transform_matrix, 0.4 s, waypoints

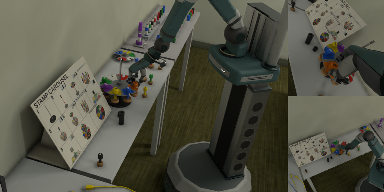R 555 -33 123, 3 0 -100, 99 -10 3, 12, tips 15 28 124, 16 66 125, 7 45 63. Base. Camera 1073 1408 1071, -31 -77 -55, -95 31 9
matrix: 0.099 0.995 0.027 0.555 0.995 -0.099 -0.002 -0.033 0.001 0.027 -1.000 0.123; gripper: 0.012; thumb: 0.015 0.028 0.124; index: 0.016 0.066 0.125; middle: 0.007 0.045 0.063
base: 0.000 0.000 0.000

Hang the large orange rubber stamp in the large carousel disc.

matrix: 0.095 0.995 0.027 0.560 0.995 -0.095 0.005 -0.025 0.008 0.027 -1.000 0.119; gripper: 0.000; thumb: 0.015 0.039 0.122; index: 0.017 0.057 0.122
